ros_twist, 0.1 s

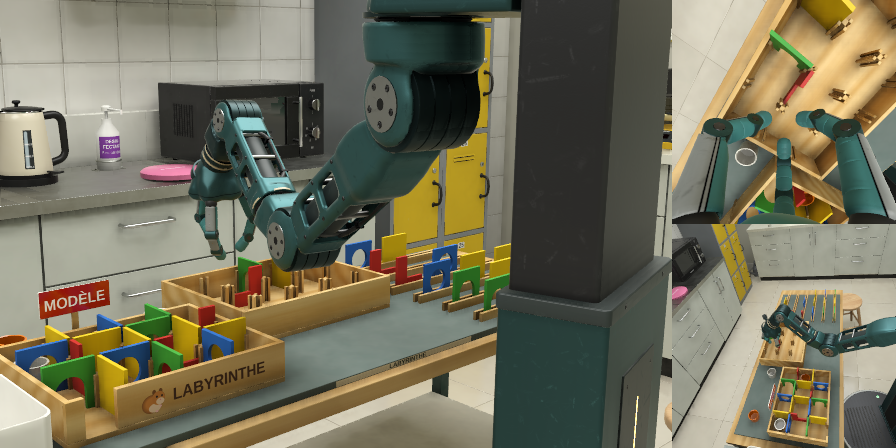R 597 -263 139, 2 -16 -99, -99 15 -4, 34, tips 0 -25 153, 22 13 152, -22 12 153. Base. Camera -377 865 486, 54 -82 -20, -83 -55 0

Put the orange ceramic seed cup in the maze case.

twist: {linear: {x: 0.063, y: 0.218, z: 0.000}, angular: {x: 0.08, y: 0.02, z: 0.30}}
gripper: {position: 0.034}
thumb: {thumb_x: 0.000, thumb_y: 0.000, thumb_z: 0.000}
index: {index_x: 0.000, index_y: 0.000, index_z: 0.000}
middle: {middle_x: 0.000, middle_y: 0.000, middle_z: 0.000}
cmd_vel: {linear: {x: 0.000, y: 0.000}, angular: {z: 0.00}}
